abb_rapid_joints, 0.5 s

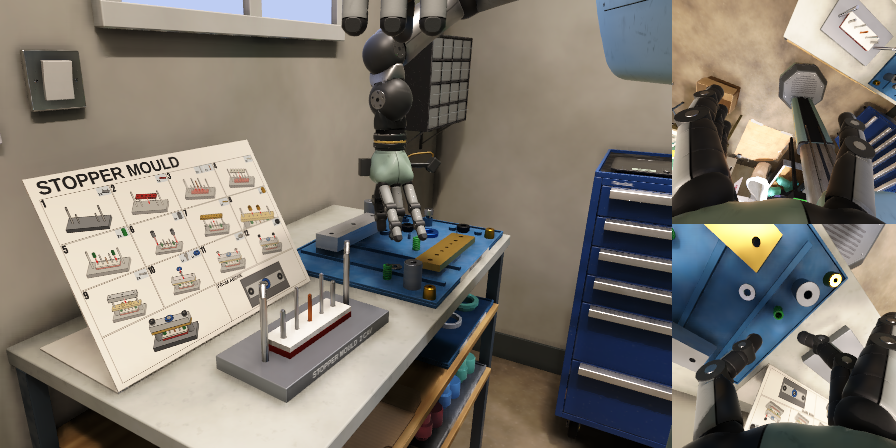R joints 83 59 -113 117 -63 -12 31, 397 -275 116, -3 7 -100, -41 91 7, 41, tips 0 -35 145, 23 101 131, 0 23 147, -23 103 129. L joints 151 50 -125 136 -74 36 -101, 372 239 447, 0 0 -100, 0 -100 0, 126, tips 0 76 145, 23 -74 147, 0 -74 147, -23 -74 147. Torso joints 925. Base. Camera 355 640 418, 15 -94 -31, -99 -15 1
T_ROB_R: MoveAbsJ [83.5,58.5,-113.0,117.0,-63.0,-12.3,30.7], vmax, fine, tool0;
T_ROB_R: g_MoveTo 41.1;
T_ROB_R: Set_thumb [0.0,-35.4,145.4];
T_ROB_R: Set_index [23.0,101.0,130.7];
T_ROB_R: Set_middle [0.0,23.4,146.6];
T_ROB_R: Set_ring [-23.0,102.9,128.8];
T_ROB_L: MoveAbsJ [151.2,49.6,-125.1,135.6,-74.3,36.1,-100.9], vmax, fine, tool0;
T_ROB_L: g_MoveTo 126.1;
T_ROB_L: Set_thumb [0.0,75.7,144.9];
T_ROB_L: Set_index [23.0,-74.0,146.6];
T_ROB_L: Set_middle [0.0,-74.0,146.6];
T_ROB_L: Set_ring [-23.0,-74.0,146.6];
Set_torso [925.0];
Set_base [0.0,0.0,0.0];

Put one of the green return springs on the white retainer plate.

T_ROB_R: MoveAbsJ [77.3,57.3,-114.3,111.4,-56.7,-15.1,26.2], vmax, fine, tool0;
T_ROB_R: g_MoveTo 27.9;
T_ROB_R: Set_thumb [0.0,-25.3,144.0];
T_ROB_R: Set_index [23.0,102.6,129.0];
T_ROB_R: Set_middle [0.0,19.8,145.9];
T_ROB_R: Set_ring [-23.0,102.9,129.8];
T_ROB_L: MoveAbsJ [151.3,49.6,-125.1,135.8,-74.3,36.1,-100.8], vmax, fine, tool0;
Set_base [0.1,0.1,0.0];
